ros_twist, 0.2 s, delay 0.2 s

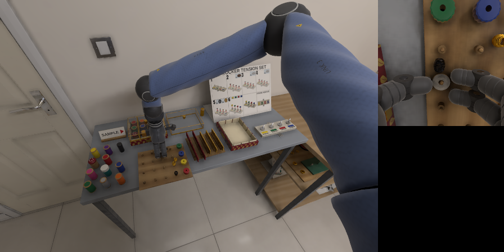R 617 184 20, 0 1 -100, -96 -29 0, 23, tips 0 -23 159, 15 22 160, -15 22 160. Base. Head 4 43. Camera 140 4 654, 72 5 -69, 7 -100 0

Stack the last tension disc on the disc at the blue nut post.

twist: {linear: {x: 0.000, y: 0.000, z: 0.000}, angular: {x: 0.00, y: 0.00, z: 0.00}}
gripper: {position: 0.014}
thumb: {thumb_x: 0.000, thumb_y: 0.031, thumb_z: -0.001}
index: {index_x: 0.000, index_y: -0.022, index_z: -0.001}
middle: {middle_x: 0.000, middle_y: -0.022, middle_z: -0.001}
cmd_vel: {linear: {x: 0.000, y: 0.000}, angular: {z: 0.00}}
head: {pan: 0.00, tilt: 0.00}
